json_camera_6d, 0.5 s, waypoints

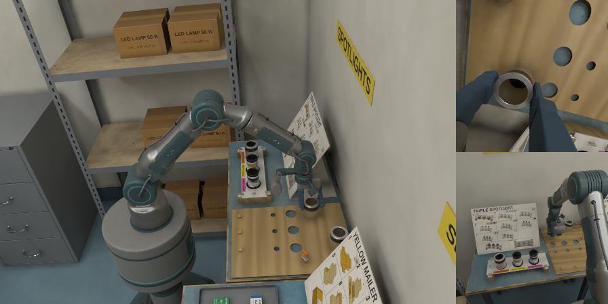R 292 205 1569, 10 80 60, -100 7 7, 60. Base. Camera 1183, -10 -80 -60
{"arm": {"position": [0.292, 0.205, 1.569], "rotation": [-0.011, 0.599, -0.801, -0.995, 0.070, 0.066], "gripper": 0.060}, "base": [0.000, 0.000, 0.000]}

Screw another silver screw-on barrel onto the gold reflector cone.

{"arm": {"position": [0.288, 0.178, 1.550], "rotation": [0.044, 0.594, -0.803, -0.995, 0.099, 0.019], "gripper": 0.051}, "base": [0.000, 0.000, 0.000]}
